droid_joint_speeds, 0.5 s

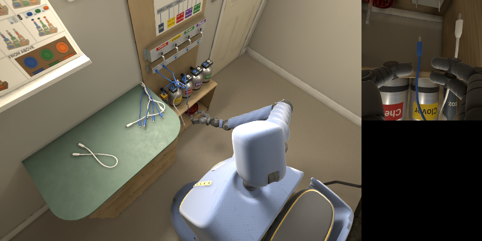R joints 5 65 -64 97 31 -13 -28, 638 -498 490, 87 12 -48, -14 99 -1, 31, tips 0 -27 159, 15 26 160, -15 26 160. Torso joints 641. Base. Camera 152 232 1950, 32 -36 -88, -69 -72 5

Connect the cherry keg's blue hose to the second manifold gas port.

[0.10, 0.16, -0.04, -0.07, -0.33, 0.40, 0.01, 0.80, 0.000, 0.000, 0.000, 0.000, 0.000, 0.000, 0.000, 0.000, 0.000, 0.000, 0.000, 0.000, 0.000]
